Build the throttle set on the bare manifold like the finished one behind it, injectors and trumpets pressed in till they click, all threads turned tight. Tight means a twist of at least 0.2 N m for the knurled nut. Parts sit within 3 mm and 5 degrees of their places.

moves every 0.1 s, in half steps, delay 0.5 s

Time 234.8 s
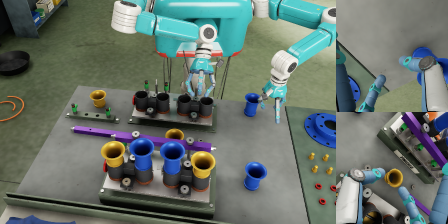C543 R530671462490573432401500515033t500477623i596500609m500523623r407500612e466613494 L604698471500600500400500497034t500524623i596500609m500477623r404500609e660629514

R501532502
hold
R500500500
hold
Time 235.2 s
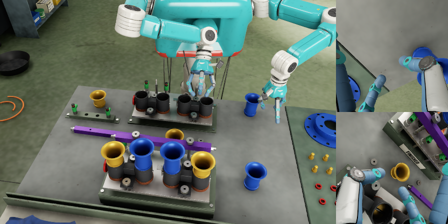C543 R531682466490573433401500515033t500477623i596500609m500523623r407500612e469619492 L604698471500600500400500497034t500524623i596500609m500477623r404500609e660629514

hold
R499508503
R499520503
R501528502
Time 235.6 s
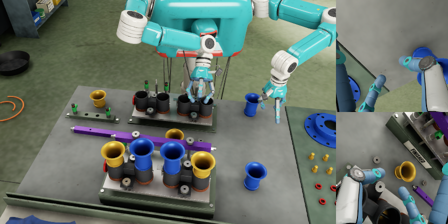C543 R531686466490573432401500515033t500477623i596500609m500523623r407500612e469622492 L604698471500600500400500497034t500524623i596500609m500477623r404500609e660629514

R498526504
R486514520
R474504536
R465498543
R464500549r495500496
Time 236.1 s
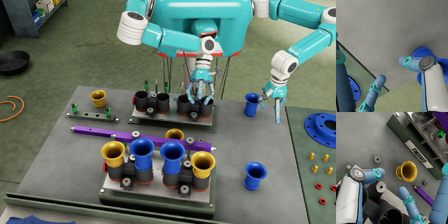C543 R531689466490573433401500515033t500477623i596500609m500523623r407500612e470625491 L604698471500600500400500497034t500524623i596500609m500477623r404500609e660629514

R480500542r489500492
R501498525r487500490
R519496493r495500495
R530496469r496500496
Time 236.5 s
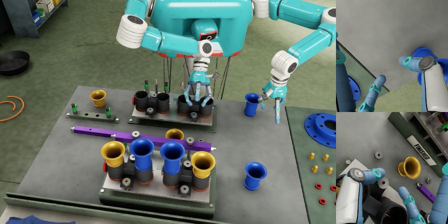C543 R527692470490572432401501515033t500477623i596500609m500523623r414500617e467626491 L604698471500600500400500497034t500524623i596500609m500477623r404500609e660629514

R537496460
R538494455
R522494455r508500508
R495496471r509500509
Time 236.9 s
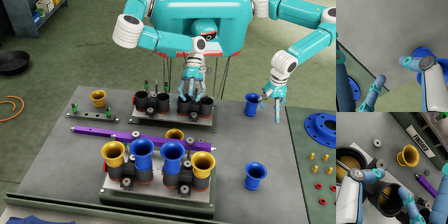C543 R524693476490573432401500515033t500477623i596500609m500523623r407500611e467626491 L604698471500600500400500497034t500524623i596500609m500477623r404500609e660629514

R479498508r504500504
R472496535r501500501e482492501
R463498544r498500498
R461500548
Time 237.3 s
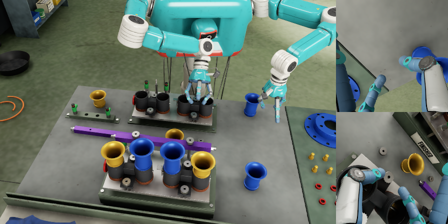C543 R532692469490574433401500514033t500477623i596500609m500523623r399500603e471626491 L604698471500600500400500497034t500524623i596500609m500477623r404500609e660629514

R478500543r484500488
R503498526r482500486
R519496493r493500494
R529498470r500500499
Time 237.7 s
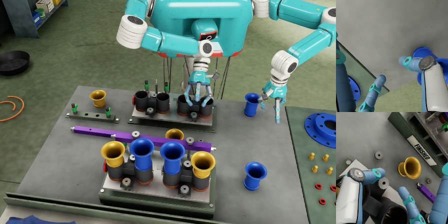C543 R527692470490572432401501515033t500477623i596500609m500523623r415500617e467625491 L604698471500600500400500497034t500524623i596500609m500477623r404500609e660629514

R535498461r502500502
R538494457r505500505
R521494456r509500509
R496498472r510500510
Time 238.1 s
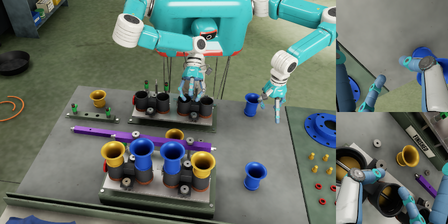C543 R524692476490573432401500515033t500477623i596500609m500523623r402500607e467625491 L604698471500600500400500497034t500524623i596500609m500477623r404500609e660629514

R480498509
R472496535r501500501
R463498544r498500498
R461500548r495500496
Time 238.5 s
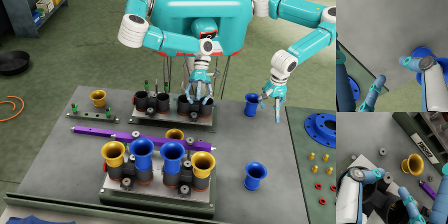C543 R532692469490574433401500515033t500477623i596500609m500523623r398500603e471626491 L604698471500600500400500497034t500524623i596500609m500477623r404500609e660629514

R477500544r489500492
R502498527r487500491
R519498493r491500493
R529498470r495500496
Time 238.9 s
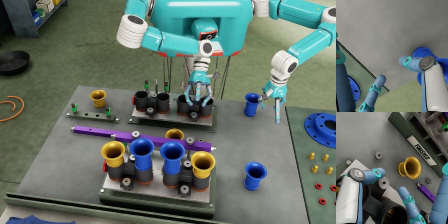C543 R528692470490572432401501515033t500477623i596500609m500523623r415500617e467626491 L604698471500600500400500497034t500524623i596500609m500477623r404500609e660629514

R537496460
R538494455r503500503
R522494457
R496498472r507500508
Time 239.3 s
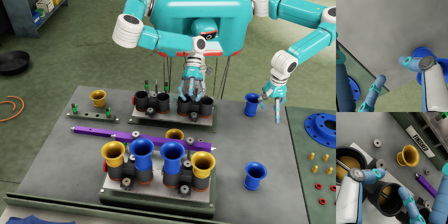C543 R524692476490573432401500515033t500477623i596500609m500523623r407500611e467626491 L604698471500600500400500497034t500524623i596500609m500477623r404500609e660629514

R479500508r507500507
R472496535r504500503
R462498545e476492502
R461500548r491500493e480488502
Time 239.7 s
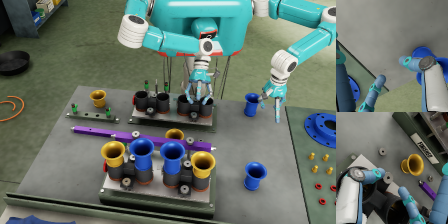C543 R532692469490574433401500514033t500477623i596500609m500523623r397500602e471626491 L604698471500600500400500497034t500524623i596500609m500477623r404500609e660629514

R478500543e491496501
R500496528r483500486
R504498514r491500492
Rr498500498
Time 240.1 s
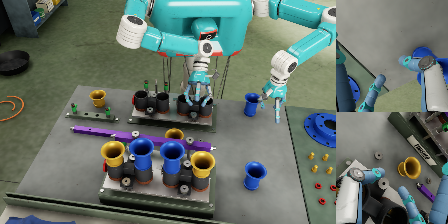C543 R527692470490572432401501516033t500477623i596500609m500523623r414500617e467626491 L604698471500600500400500497034t500524623i596500609m500477623r404500609e660629514

Rr502500502
hold
R503498498
R516498484
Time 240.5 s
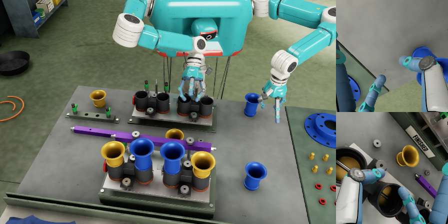C543 R524693477490573432401500515033t500477623i596500609m500523623r403500608e466625491 L604698471500600500400500497034t500524623i596500609m500477623r404500609e660629514

R529498470
R535496461
R537494453r505500505
R520496458r507500508
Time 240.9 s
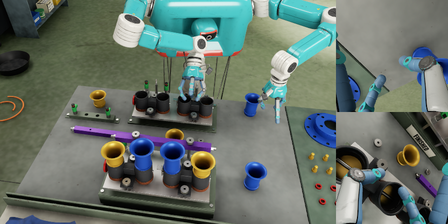C543 R524692477490573432401500515033t500477623i596500609m500523623r403500608e466625491 L604698471500600500400500497034t500524623i596500609m500477623r404500609e660629514

R495498475r508500508
R480498509r506500505
R472496535r502500502
R463498544r499500500
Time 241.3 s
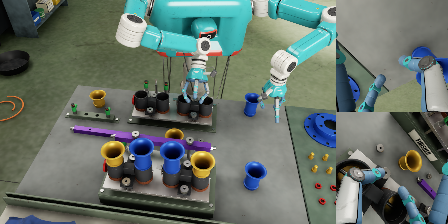C543 R530693471491574434401499513033t500477623i596500609m500523623r395500599e471626491 L604698471500600500400500497034t500524623i596500609m500477623r404500609e660629514

R459500549r494500496
R476500542
R503498526r486500489
R521496492r494500495
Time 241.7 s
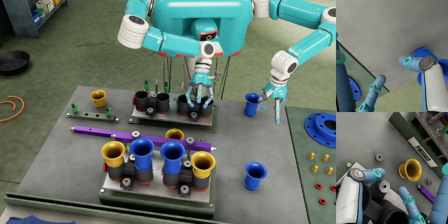C543 R529692468490573432401501515033t500477623i596500609m500523623r409500612e469626491 L604698471500600500400500497034t500524623i596500609m500477623r404500609e660629514

R529496470r496500497
R535496461
R540494454r502500502
R523496456r505500506
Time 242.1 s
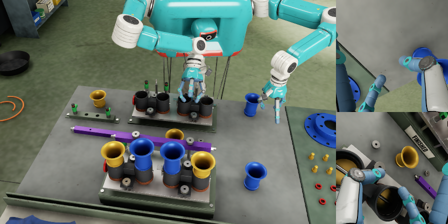C543 R523693476490573432401500515033t500477623i596500609m500523623r408500613e466626491 L604698471500600500400500497034t500524623i596500609m500477623r404500609e660629514

R497500474r508500508
R480498509r506500505
R473496534r503500503
R464498542r501500501
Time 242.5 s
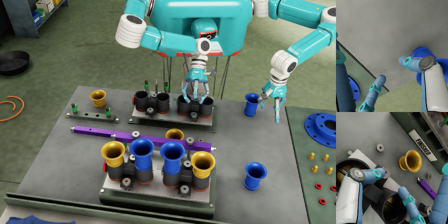C543 R530693471491574434401499513033t500477623i596500609m500523623r395500599e471626491 L604698471500600500400500497034t500524623i596500609m500477623r404500609e660629514

R456500544
R472500539r490500493
R496498530r488500492
R512496516r491500493
